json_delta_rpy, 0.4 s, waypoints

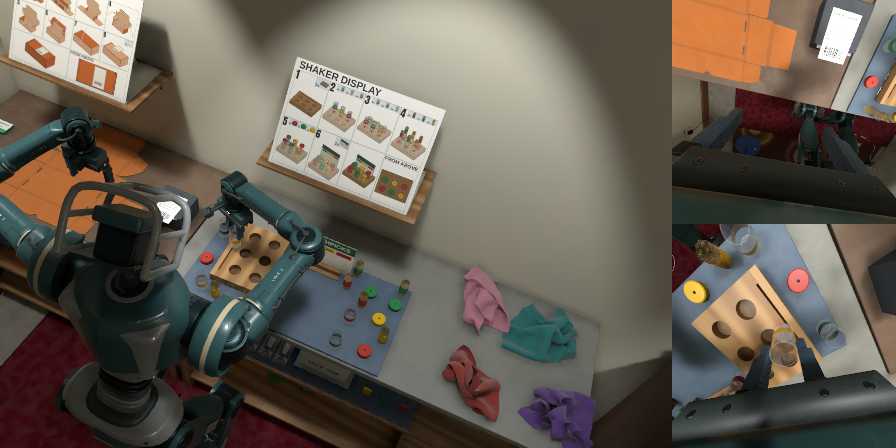R 474 -7 137, 0 0 -100, 36 93 0, 34. L 332 361 302, 0 0 -100, 0 -100 0, 110. Base. Camera -507 -572 1566, 62 16 -77, 39 -91 12

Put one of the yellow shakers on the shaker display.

{"right": {"position": {"x": 0.3, "y": -34.9, "z": -11.9}, "rotation": {"roll": -0.2, "pitch": 0.1, "yaw": 0.0}, "grip": 0.23}, "left": {"position": {"x": 0.5, "y": -0.7, "z": -0.1}}, "base": {"forward": -0.2, "left": -0.2, "turn_left": 0.0}}
